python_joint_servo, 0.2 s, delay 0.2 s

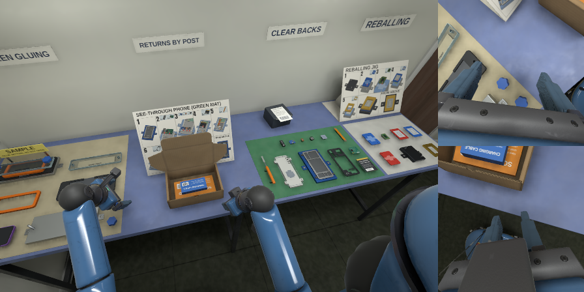R joints -3 -13 128 10 -87 -17, 438 -155 116, 46 20 -87, 39 -92 0, 34. L joints 9 9 107 15 -87 110, 581 237 129, 50 -18 -85, -80 -47 -37, 94. Torso joints 758. Base. Camera 107 -19 829, 64 -18 -75, -27 -96 0
right.servo_j([-0.061, -0.232, 2.241, 0.169, -1.514, -0.304])
right.gripper.move(0.034)
left.servo_j([0.153, 0.152, 1.861, 0.258, -1.516, 1.914])
left.gripper.move(0.094)
torso.move(0.758)
base.move(0.000, 0.000, 0.000)

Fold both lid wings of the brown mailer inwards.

right.servo_j([-0.043, -0.178, 2.210, 0.188, -1.565, -0.356])
left.servo_j([0.155, 0.188, 1.822, 0.282, -1.546, 1.718])
base.move(0.000, 0.000, -0.002)
